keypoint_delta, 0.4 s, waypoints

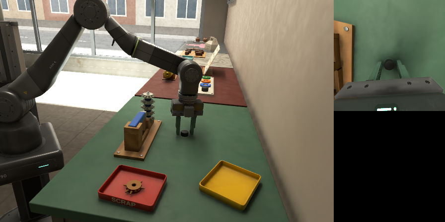R 85 411 794, 0 100 0, 99 0 14, 42. Base. Camera 1277, 2 38 92, 100 -4 0

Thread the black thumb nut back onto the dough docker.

R500500500520500503480500497
